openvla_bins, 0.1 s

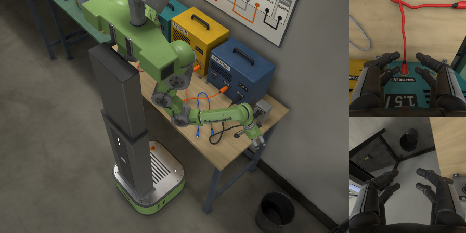R 434 133 1602, 47 60 65, -22 -63 75, 36, tips 18 -26 147, 18 26 146, -18 26 146, -18 -26 146. L -142 -560 2131, -2 55 84, -70 -60 38, 32, tips 18 24 147, 18 -24 146, -18 -24 146, -18 24 146. Base. Camera 2337, 1 -59 -81

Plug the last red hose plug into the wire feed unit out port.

128 128 128 128 128 128 74 128 128 128 128 128 128 128 128 128 128 128 128 120 127 124 142 123 111 63 128 128 128 128 128 128 128 128 128 128 128 128 128 128 128
